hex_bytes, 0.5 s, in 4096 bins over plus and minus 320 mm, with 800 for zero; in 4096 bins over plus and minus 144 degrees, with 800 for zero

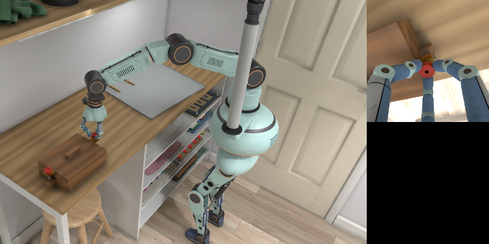R -246 1008 1176, -2 100 -4, 99 2 15, 19, tips 0 -18 146, 14 9 146, -15 9 146. Base. Camera 1115, 8 60 79, 99 -13 0

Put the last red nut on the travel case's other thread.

802800827800800800F8D8008008008078008067FF7FA800800800800
